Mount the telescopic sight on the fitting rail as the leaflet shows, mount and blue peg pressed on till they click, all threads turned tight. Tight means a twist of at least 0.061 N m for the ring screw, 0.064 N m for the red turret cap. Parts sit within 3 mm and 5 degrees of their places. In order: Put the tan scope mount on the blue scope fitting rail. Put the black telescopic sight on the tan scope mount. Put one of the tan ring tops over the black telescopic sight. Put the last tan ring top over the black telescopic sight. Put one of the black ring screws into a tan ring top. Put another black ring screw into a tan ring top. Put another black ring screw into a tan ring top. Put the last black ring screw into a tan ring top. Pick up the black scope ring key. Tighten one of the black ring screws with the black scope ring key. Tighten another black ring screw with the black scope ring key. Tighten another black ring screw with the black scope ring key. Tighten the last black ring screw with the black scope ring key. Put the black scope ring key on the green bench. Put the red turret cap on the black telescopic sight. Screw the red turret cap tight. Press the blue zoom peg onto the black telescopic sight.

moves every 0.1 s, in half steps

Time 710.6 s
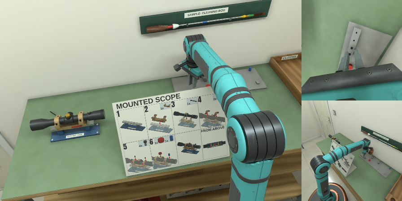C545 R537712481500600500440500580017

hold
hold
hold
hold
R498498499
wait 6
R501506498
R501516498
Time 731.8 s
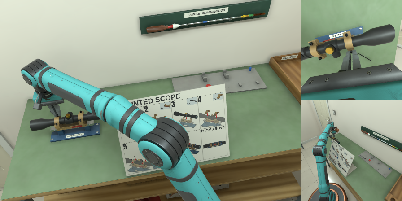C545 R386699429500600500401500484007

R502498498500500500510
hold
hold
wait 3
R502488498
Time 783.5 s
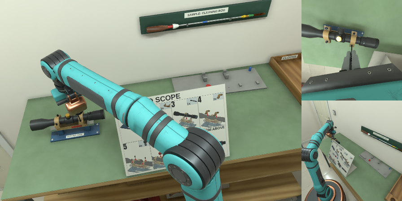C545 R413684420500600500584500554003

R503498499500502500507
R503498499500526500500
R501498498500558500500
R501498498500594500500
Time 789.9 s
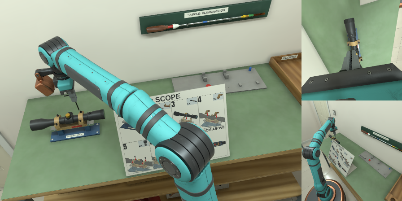C545 R412676428500600500529500404003

R500500512500354500500
R500500511500354500500
R499500512498354499500
R500498511499360499500
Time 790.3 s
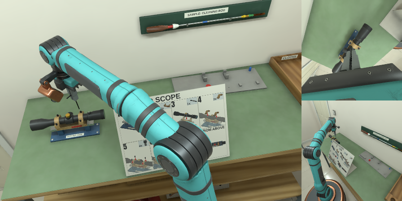C545 R411676430500600500589500454003

R499498510500376500500
R501498508500396500500
R501496506500424500500
R502498504500448500500
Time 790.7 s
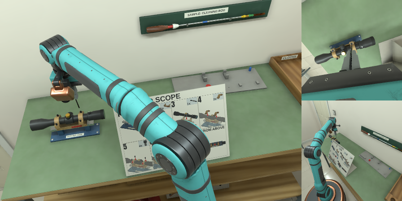C545 R411677432500600500600500507003

hold
R502498498500486500500
hold
hold
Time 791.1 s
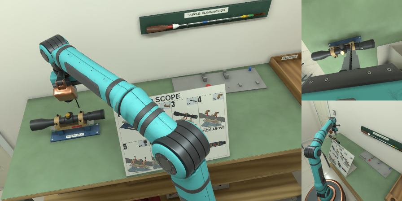C545 R411677432500600500599500516003

hold
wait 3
R502510498
R502522498
R502528498
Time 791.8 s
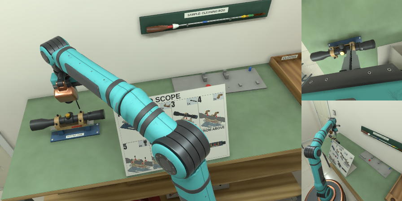C545 R411679432500600500599500516003

R502522498
R504518499
R504514499
R502510498
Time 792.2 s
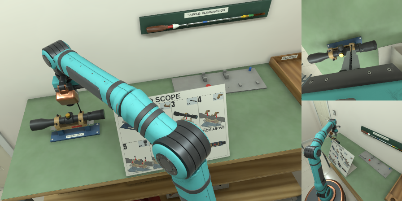C545 R411682432500600500599500516003

hold
hold
hold
R500498498
R500494498
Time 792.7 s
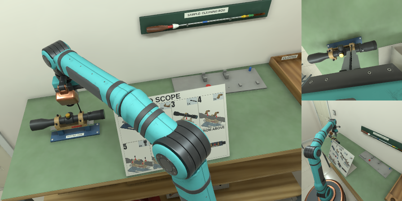C545 R411682432501600500599499516003

hold
hold
R502498498
R502502498
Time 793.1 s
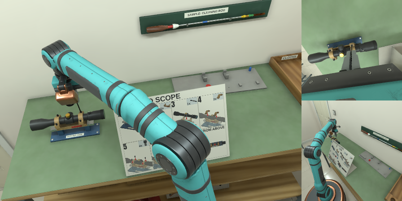C545 R411682432500600500599500516003

R502504498
hold
hold
hold
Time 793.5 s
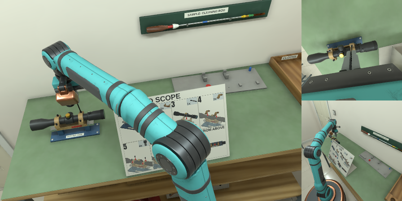C545 R411683432500600500599500516003

R504498499500532500500
R504498499500568500500
R504498499502606500500
R504496498502630500500
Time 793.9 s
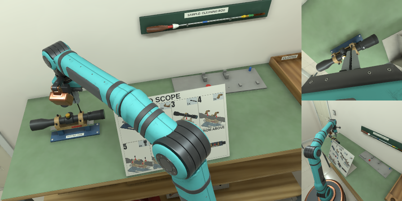C545 R411683432500600500598500479003

R504496498500644500500
R504496499500650500500
R504496498500650500500
R503496497500650500500
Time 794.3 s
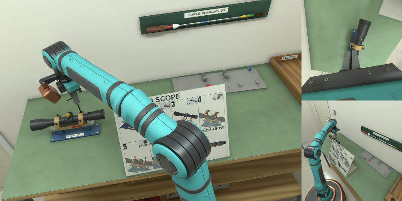C545 R411683432500600500552499415003

R502496497500652500500
R504496497500652500500
R503496497500652500500
R502496498500652498500
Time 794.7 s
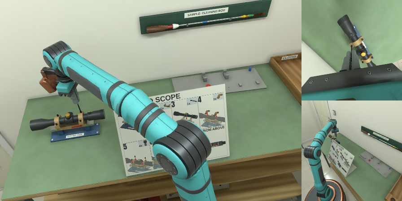C545 R411683432500600500472499404003

R504496497500652498500
R503496497499652498500
R503496498500652500500
R503496497500652500500
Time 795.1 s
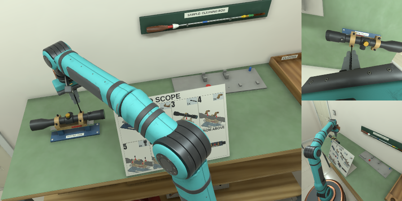C545 R411683432500600500410499456003

R502498497500652500500
R503496499501650498500
R502496498500650498500
R502496498500652500500
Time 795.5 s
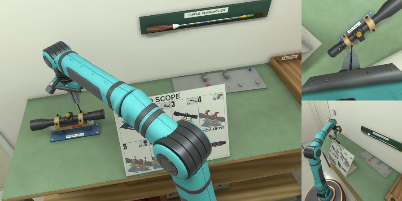C545 R411683432500600500407500536003

R501498498500652500500
R502498499500652500500
R502498499500650500500
R501498498498638499500
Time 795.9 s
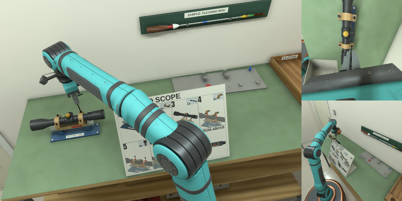C545 R411683432500600500463500593003

R503496499498622499500
R502488499498584499500
R502482498500542500500
R504480498500486500500
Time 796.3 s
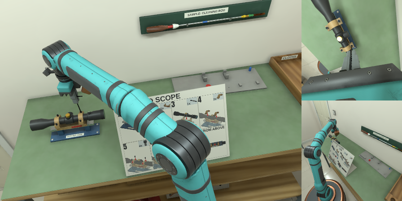C545 R411682432500600500505500600003

R502486498500438502500
R502492498500398502500
R502496498500374502500
R502496498502360500500
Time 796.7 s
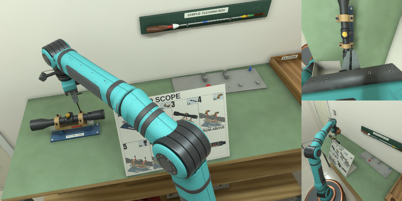C545 R411681432500600499454500589003

R503496497502354501500
R504496498502352501500
R503496497500352500500
R502498499500350500500
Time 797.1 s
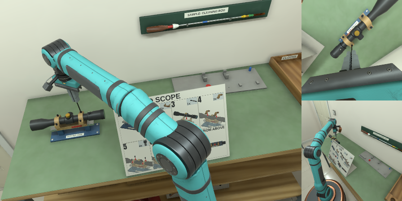C545 R411681432500600500407500538003

R502498499500350500500
R502498498500350500500
R504496498500350502500
R502496499500350502500
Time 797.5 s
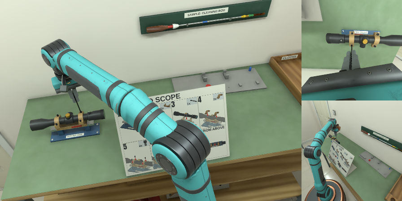C545 R411681432500600500409500458003

R503496499499350502500
R503496500500352500500
R503498497500352500500
R503498498500350500500
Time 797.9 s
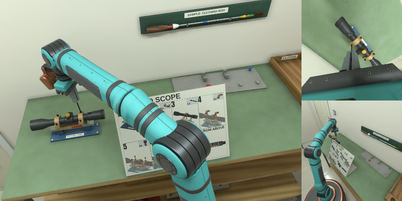C545 R411681432500600500478500402003

R503498497500350500500
R502496500500350500500
R502496498500350500500
R502496499500350500500
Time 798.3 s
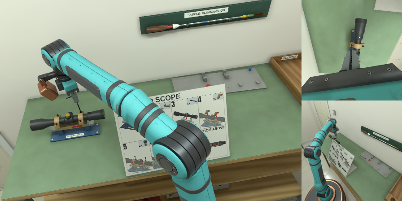C545 R411681432500600500556500417003

R503496499500350500500
R501496498500350500500
R502496499500350500500
R502498499500352500500
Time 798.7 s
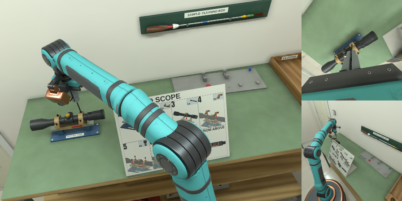C545 R411681432500600500599500485003

R502498499500362500500
R502498498500378500500
R502500498500414500500
R503504497500450500500
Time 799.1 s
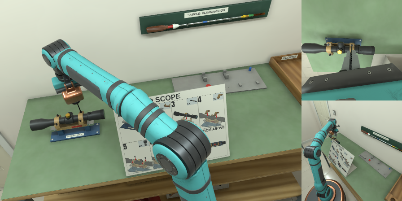C545 R411681432500600500591500542003

R503508497
R503508499
R503506499
hold
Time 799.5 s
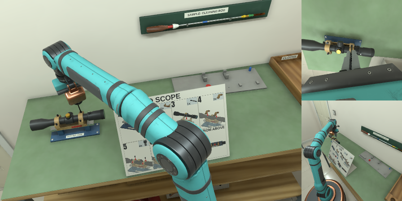C545 R411683432500600500586500550003

hold
hold
hold
R502498497500532500500
R504498498500568500500
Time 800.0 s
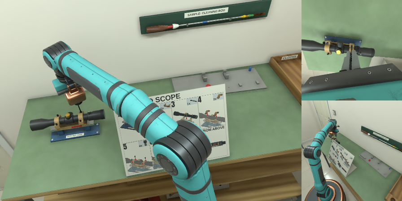C545 R411683432500600500587500550003

R504498497500606500500
R503498499500628500500
R502498499500640500500
R502498498500646500500
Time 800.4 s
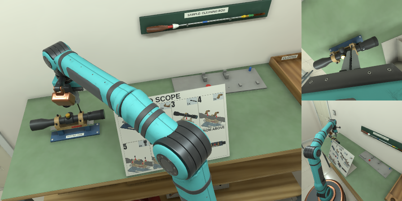C545 R411683432500600500599500487003

R504498497500648500500
R503498497500650500500
R503498498500650500500
R503498497500650500500
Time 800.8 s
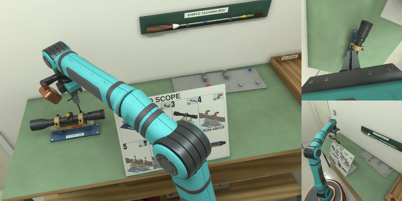C545 R411683432500600500559500419003

R504498498500650500500
R503498497500650500500
R502498498500650500500
R502498498500650500500
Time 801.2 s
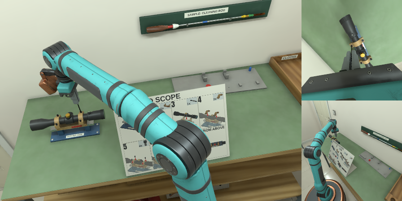C545 R411683432500600500491500400003

R502498498500650500500
R503498497500650500500
R503498498500650500500
R503498497500650500500
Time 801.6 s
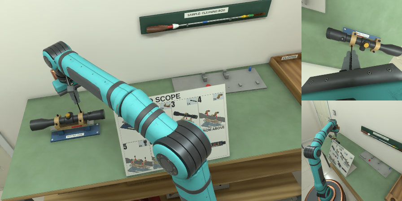C545 R411683432500600500415500447003

R501498498498650499500
R501498498499650497500
R502498498500648498500
R502498498500648500500
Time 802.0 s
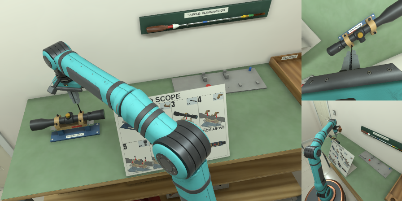C545 R411683432500600500403500526003

R503498497500650500500
R504498498500650500500
R502498499500648500500
R501498498500638500500
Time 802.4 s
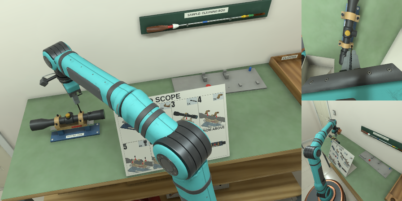C545 R411683432500600500453500588003

R503496499500624500500
R503490499500588500500
R502482498500546500500
R502480498500490500500
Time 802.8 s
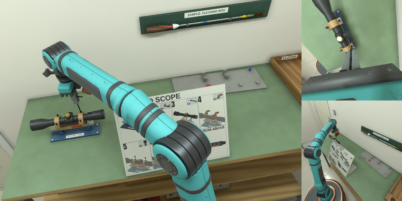C545 R411683432500600500503500600003

R502484498500442500500
R502492498500402500500
R502496498500376500500
R502496498500360500500
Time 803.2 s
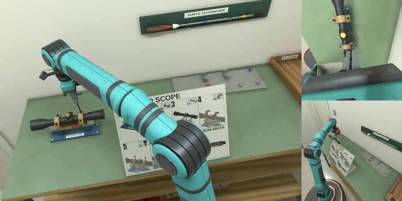C545 R411681432500600500473500596003

R503496499500354500500
R503496499500352500500
R503498497500352500500
R503498498501352502500
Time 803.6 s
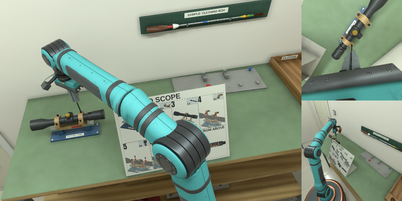C545 R411681432500600500408501540003

R503498497501350502500
R504496497500350502500
R502496498500350500500
R502496498500350500500
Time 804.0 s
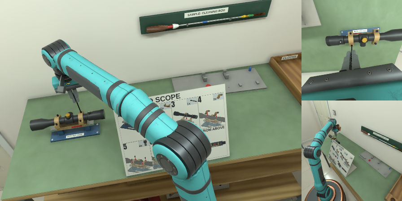C545 R411681432500600500408500460003

R503496499500350500500
R503496500500350500500
R504496499500350500500
R503496498500352500500
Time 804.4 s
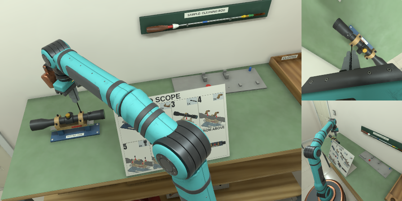C545 R411681432500600500467500406003

R504498499498352501500
R502498498498350500500
R502498500500350500500
R502496499500350500500
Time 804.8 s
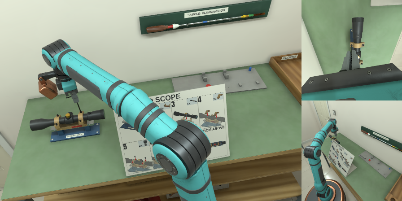C545 R411681432500600500546500411003

R503496499500350500500
R501496498500350500500
R502498499500350500500
R502498499500352500500
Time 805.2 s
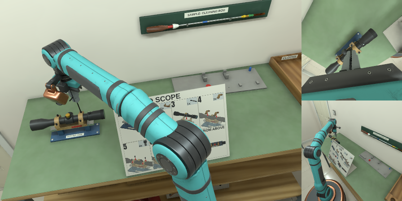C545 R411681432500600500596500473003

R502496499500360500500
R502496498500374500500
R502500498500408500500
R502504499
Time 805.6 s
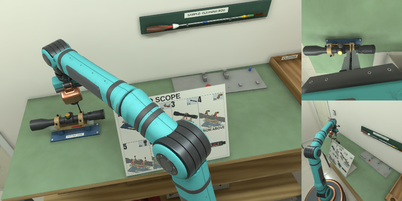C545 R411681432500600500591500541003

R503508499
R503510499
hold
R504502498500498500500
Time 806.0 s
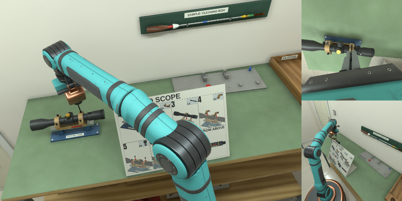C545 R411683432500600500587500550003

hold
hold
hold
hold
hold
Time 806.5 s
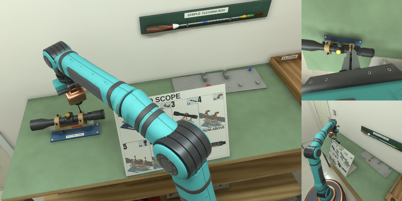C545 R411683432500600500586500551003

R502498497501534498500
R504498498501568498500
R504498497500606500500
R503498499500628500500
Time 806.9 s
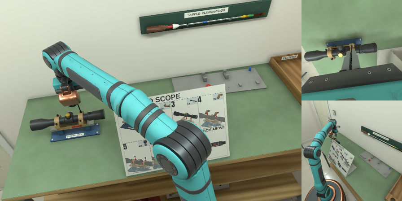C545 R411683432500600501597500524003

R502498499500642500500
R502498498500646500500
R504498497500648500500
R503498497500650500500
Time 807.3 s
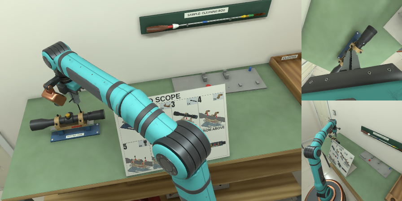C545 R411683432500600500580500441003

R503498498500650500500
R503498497500650500500
R502498497500650500500
R503498497500650500500
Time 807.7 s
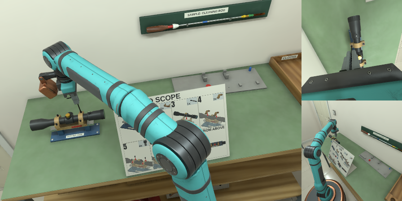C545 R411683432500600500511500401003

R502498498500650500500
R502498498500650500500
R502498498500650498500
R503498497502650499500
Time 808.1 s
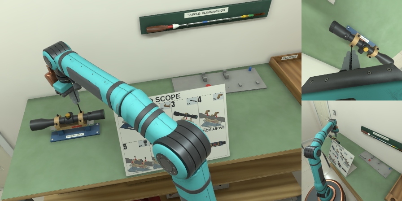C545 R411683432500600499435500424003

R503498498502650499500
R503498497500650500500
R501498498500650500500
R503498499498650499500
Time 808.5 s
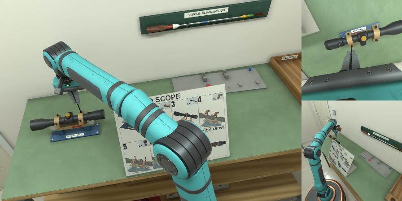C545 R411683432500600500400500496003

R502498498500648498500
R502498498500648500500
R502498499500650500500
R502498499500650500500
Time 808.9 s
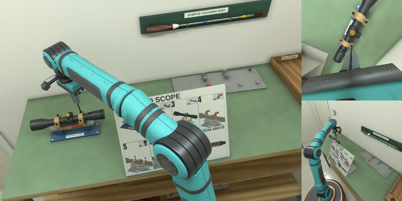C545 R411683432500600500421500562003

R502498499500648500500
R503498500500638500500
R503496499500624500500
R503490499500588500500
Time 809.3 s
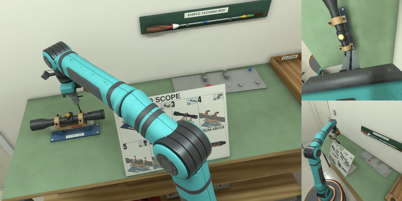C545 R411684432500600500494500600003

R502482498500546500500
R502480498500490500500
R502484498500442500500
R502492498500402500500
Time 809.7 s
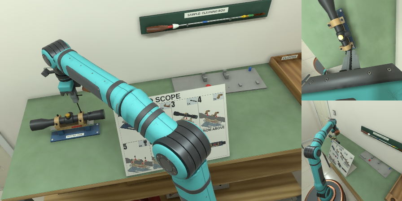C545 R411681432500600500489500599003

R502496498500376500500
R502496498500360500500
R503496497500354500500
R502496497502352501500
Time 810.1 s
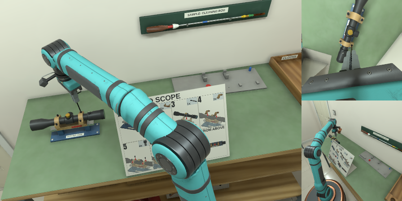C545 R411681432500600500424501565003

R503498497501352501500
R503496498501352502500
R504496498500350500500
R504496499500350500500
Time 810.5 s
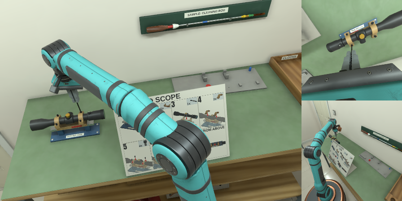C545 R411681432500600500400500500003

R502498498500350500500
R502498498500350500500
R503498499499350502500
R504496498499350502500
